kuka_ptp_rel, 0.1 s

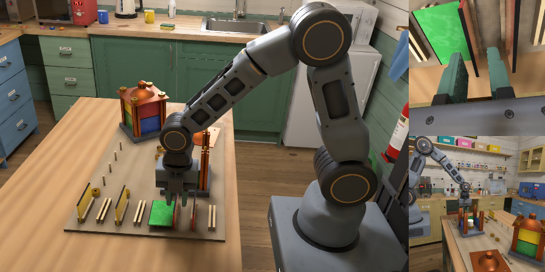R joints 4 16 123 0 41 86, 427 -27 90, 0 0 -100, -100 0 0, 26. Torso joints 512. Base. Camera 363 598 649, 1 -86 -52, -100 -4 5

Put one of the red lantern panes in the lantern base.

PTP_REL {A1 0.07, A2 1.59, A3 -0.67, A4 0.10, A5 -0.37, A6 0.35}
